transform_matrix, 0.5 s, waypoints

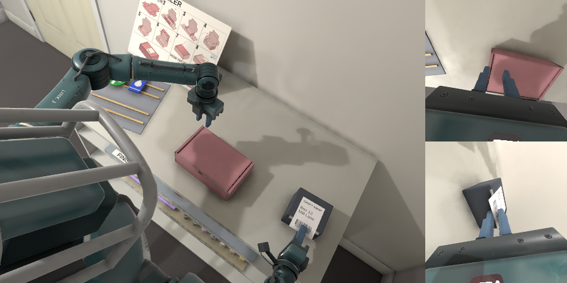R 476 -340 78, 96 10 -25, 25 2 97, 12. L 554 114 146, 1 -1 -100, -1 -100 1, 30. Base. Camera 65 -217 968, 46 26 -85, 62 -78 9
right matrix: -0.102 0.247 0.964 0.476 0.995 0.017 0.100 -0.340 0.008 0.969 -0.247 0.078; gripper: 0.012
left matrix: 1.000 -0.009 0.012 0.554 -0.009 -1.000 -0.008 0.114 0.012 0.008 -1.000 0.146; gripper: 0.030
base: 0.000 0.000 0.000

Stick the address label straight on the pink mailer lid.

right matrix: -0.102 0.247 0.964 0.475 0.995 0.018 0.101 -0.339 0.008 0.969 -0.248 0.078; gripper: 0.000
